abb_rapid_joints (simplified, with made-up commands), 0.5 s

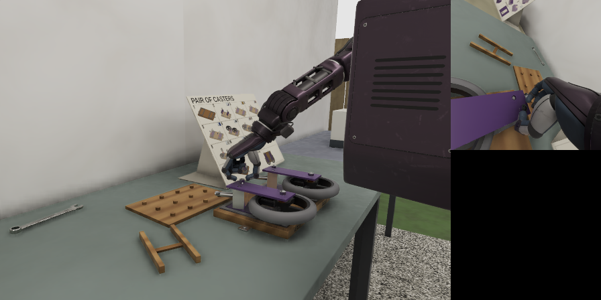R joints 107 42 -128 122 61 -29 41, 437 -54 78, -1 -1 -100, 58 82 -1, 10, tips 14 23 90, 14 56 91, 6 36 62, -9 34 54, -18 33 48. Torso joints 640. Base. Camera -88 435 307, 75 -63 -21, -64 -77 1
MoveAbsJ [106.8,42.0,-127.9,121.5,60.6,-29.2,41.0], v10, fine, tool0;
g_MoveTo 10.3;
Set_thumb [14.5,23.2,90.1];
Set_index [14.4,55.8,91.3];
Set_middle [5.6,36.4,61.9];
Set_ring [-8.7,34.3,53.7];
Set_little [-18.4,33.3,48.5];
Set_torso [640.4];
Set_base [0.0,0.0,0.0];

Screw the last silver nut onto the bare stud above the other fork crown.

MoveAbsJ [99.6,42.7,-118.4,109.4,110.1,-33.9,-33.3], v100, fine, tool0;
g_MoveTo 10.9;
Set_thumb [14.2,23.0,90.1];
Set_index [14.2,55.5,91.7];
Set_middle [5.6,36.6,61.7];
Set_ring [-8.7,34.3,54.7];
Set_little [-17.7,32.7,49.1];
Set_base [0.0,-0.2,0.0];
